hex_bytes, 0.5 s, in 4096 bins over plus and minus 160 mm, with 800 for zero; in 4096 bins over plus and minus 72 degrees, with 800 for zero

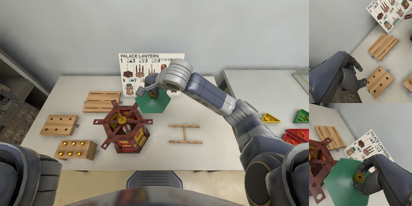R -8 446 331, 0 100 0, -50 0 86, 21, tips 16 28 124, 24 64 126, 6 65 125, -10 42 56, -22 42 51. L -560 415 242, -1 100 0, -26 0 -96, 11, tips 15 -28 125, 15 -66 126, 6 -43 74, -10 -40 66, -21 -39 60. Base. Head 0 57. Camera 748, 0 84 54, 100 0 0

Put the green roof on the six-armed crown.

D4D7DB567800800800EDB800800800800800800800800800800800800800800800800800800800800800E39800800800800800800800800800800800800800800800800800800800800
